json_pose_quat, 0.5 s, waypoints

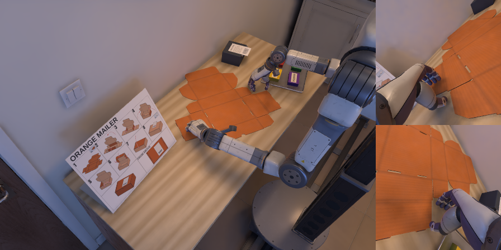R 461 -196 23, -23 -13 -97, 84 48 -26, 47, tips 15 16 124, 21 78 125, 4 78 125, -12 78 122, -27 81 109. L 526 249 24, 26 -10 -96, -89 37 -28, 47, tips 15 -16 124, 21 -77 125, 4 -78 125, -12 -78 122, -27 -80 109. Base. Camera 54 896 1103, 40 -48 -78, -77 -64 0
{"right": {"position": [0.461, -0.196, 0.023], "rotation": [0.068, -0.497, -0.858, 0.113], "gripper": 0.047, "thumb": [0.015, 0.016, 0.124], "index": [0.021, 0.078, 0.125], "middle": [0.004, 0.078, 0.125], "ring": [-0.012, 0.078, 0.122], "little": [-0.027, 0.081, 0.109]}, "left": {"position": [0.526, 0.249, 0.024], "rotation": [0.080, -0.551, 0.823, -0.114], "gripper": 0.047, "thumb": [0.015, -0.016, 0.124], "index": [0.021, -0.077, 0.125], "middle": [0.004, -0.078, 0.125], "ring": [-0.012, -0.078, 0.122], "little": [-0.027, -0.080, 0.109]}, "base": [0.000, 0.000, 0.000]}

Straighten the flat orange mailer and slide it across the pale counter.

{"right": {"position": [0.459, -0.187, 0.021], "rotation": [0.063, -0.498, -0.858, 0.114], "thumb": [0.015, 0.015, 0.124], "index": [0.021, 0.078, 0.126]}, "left": {"position": [0.530, 0.239, 0.020], "rotation": [0.077, -0.552, 0.823, -0.114]}}
